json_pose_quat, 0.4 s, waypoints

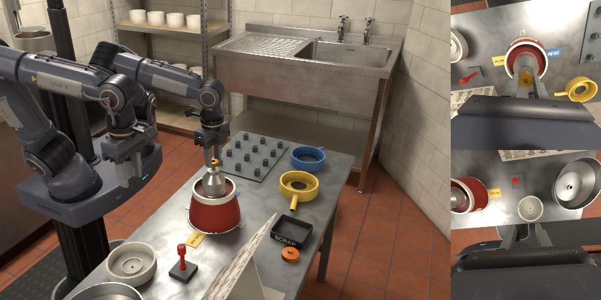R 402 -230 316, 0 0 -100, 1 -100 0, 40. L 471 61 224, 0 0 -100, 22 98 0, 31. Base. Camera 977 -809 839, -41 77 -50, 88 47 -1
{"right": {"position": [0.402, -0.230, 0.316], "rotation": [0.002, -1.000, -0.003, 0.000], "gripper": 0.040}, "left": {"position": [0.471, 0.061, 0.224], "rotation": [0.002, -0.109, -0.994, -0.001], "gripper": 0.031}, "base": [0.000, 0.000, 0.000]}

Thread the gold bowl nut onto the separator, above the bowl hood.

{"left": {"position": [0.471, 0.061, 0.221], "rotation": [0.001, -0.108, -0.994, -0.002], "gripper": 0.023}}
